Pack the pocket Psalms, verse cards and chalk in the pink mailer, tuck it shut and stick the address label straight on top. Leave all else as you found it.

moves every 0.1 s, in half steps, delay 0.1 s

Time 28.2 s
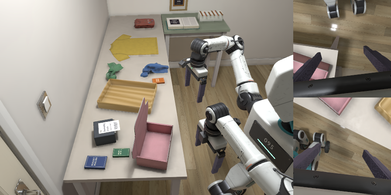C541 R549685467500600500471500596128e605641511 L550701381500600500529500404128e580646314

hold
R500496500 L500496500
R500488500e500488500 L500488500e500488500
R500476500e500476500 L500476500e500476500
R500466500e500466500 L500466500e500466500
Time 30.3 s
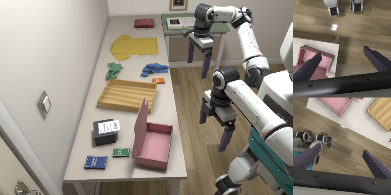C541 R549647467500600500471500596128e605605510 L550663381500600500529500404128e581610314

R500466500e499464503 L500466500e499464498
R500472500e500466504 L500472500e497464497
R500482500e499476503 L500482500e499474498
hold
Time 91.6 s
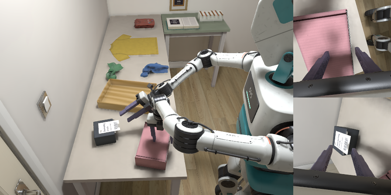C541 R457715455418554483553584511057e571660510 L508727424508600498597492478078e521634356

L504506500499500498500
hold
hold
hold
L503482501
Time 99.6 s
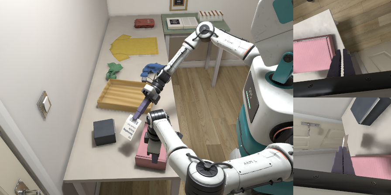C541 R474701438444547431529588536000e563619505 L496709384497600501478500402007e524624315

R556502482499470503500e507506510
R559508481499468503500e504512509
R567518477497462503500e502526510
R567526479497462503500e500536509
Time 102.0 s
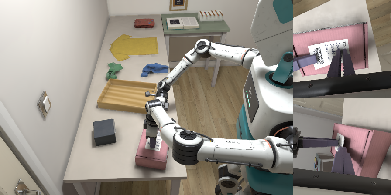C541 R499724435479542412506590542000e567645510 L495727417497600501478500402007e519636348

L500510500
hold
hold
hold
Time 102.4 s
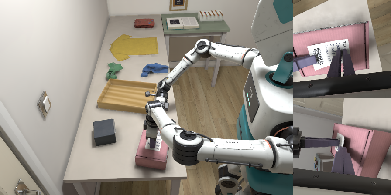C541 R499724435479543412506590542000e567644510 L495727417496600501478500402007e519637349

R500500500500500500512
hold
hold
hold
hold
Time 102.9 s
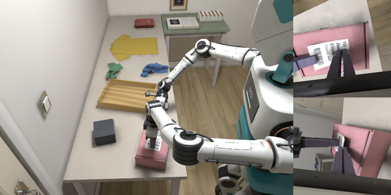C541 R499724435479543412506590542012e567644510 L495727417496600501478500402007e519637349

hold
hold
hold
R499496503
R502490514
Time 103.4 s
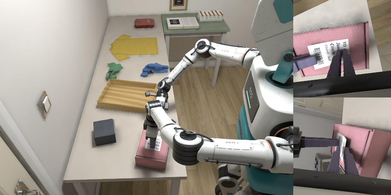C541 R499724435479543412506590542012e567644510 L495727417497600501478500402007e519637349

R508486527500500500518 L500504500
R513480540 L500494500
R524476544e537486534 L503484507
R552472530e558486549 L508484534
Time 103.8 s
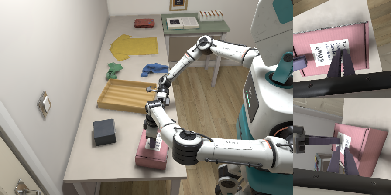C541 R502719443479543412506590542013e572641516 L495726418497600501478500402007e519636349

R574468509 L514494557
R579466500 L510510544
R575470498 L503522516
R559478496 L498516501
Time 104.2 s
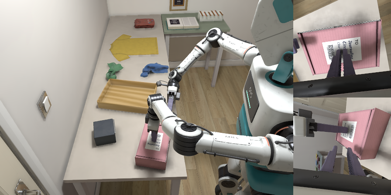C541 R517713445479543412506590542030e583637524 L497727426497600500478500402007e521637357

R540484498
R520494500 L500494500
L501484508
R500500500 L506484534
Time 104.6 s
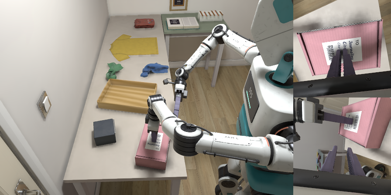C541 R525710444479543412506590542030e592633528 L497727426497600501478500402007e521638357

L513494555
L510512544
L504522518
L499516503
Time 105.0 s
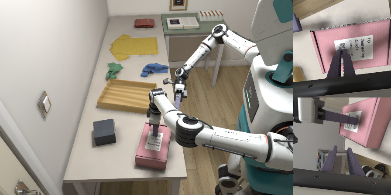C541 R525710445479542412506590542030e591633528 L499727435497600500478500402007e523639365

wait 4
R498500501
hold
hold
L499484498
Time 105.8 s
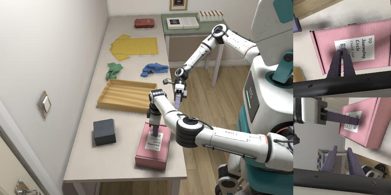C541 R525710444479543412506590542030e591634528 L499727435497600501478500402007e524640366

L500460496500500500540
L497434484500500500540
L496424467500500500540
L491428445500498500529e487446440
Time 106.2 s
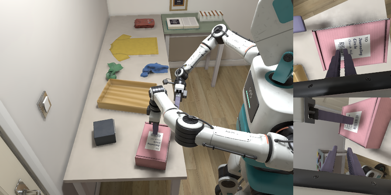C541 R524710444479542412506590542030e591634528 L499719434497600501478500402021e523635363

L487436429
L484442424
L487446429
L489458446
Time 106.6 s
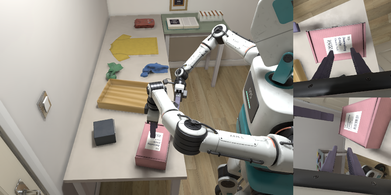C541 R524710444479542412506590542030e591634528 L496704419496600501479500402050e520624348

L494472461
L497486479
hold
hold
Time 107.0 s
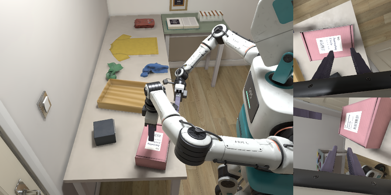C541 R524710444479542412506590542030e591634528 L494698410496600501479500402050e520620339

hold
hold
hold
hold
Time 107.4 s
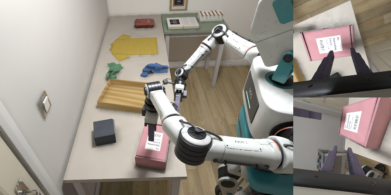C541 R524710444479543412506590542030e591634528 L494698410497600501479500402050e520620339

hold
hold
hold
hold
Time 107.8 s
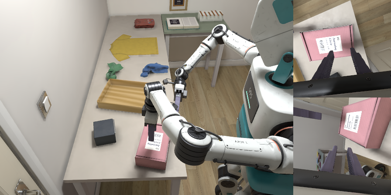C541 R524710444479543412506590542030e591634528 L494698410497600501479500402050e520620339

hold
hold
hold
hold
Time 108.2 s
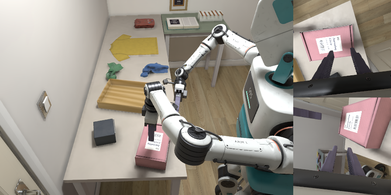C541 R524710444479543412506590542030e591634528 L494698410497600501479500402050e520620339

done
